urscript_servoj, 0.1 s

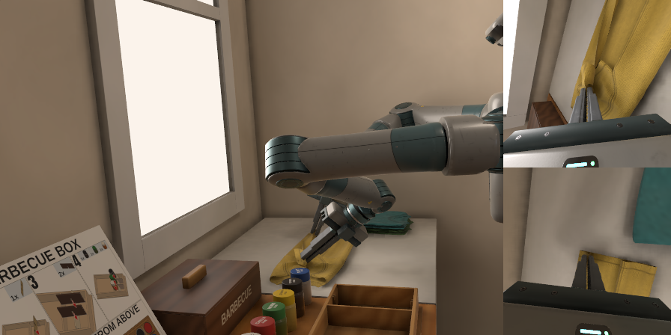R joints 94 28 -111 102 62 -70 160, 700 -136 810, 44 -7 -90, -88 -25 -41, 4. L joints 90 26 -120 133 -151 100 67, 583 150 821, 75 18 -64, -44 -59 -68, 4. Torso joints 622. Base. Camera -72 1345 1258, 56 -82 -13, -83 -55 -8
servoj([1.6433, 0.4912, -1.9292, 1.7880, 1.0742, -1.2202, 2.7871]) # right
rq_move(247) # right
servoj([1.5752, 0.4577, -2.0914, 2.3218, -2.6436, 1.7422, 1.1675]) # left
rq_move(247) # left
set_torso([0.622])
set_base([0.000, 0.000, 0.0000])

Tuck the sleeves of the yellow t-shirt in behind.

servoj([1.6455, 0.4920, -1.9280, 1.7884, 1.0778, -1.2215, 2.7848]) # right
rq_move(203) # right
servoj([1.5786, 0.4582, -2.0879, 2.3240, -2.6379, 1.7428, 1.1658]) # left
rq_move(203) # left
set_base([0.000, 0.000, -0.0003])
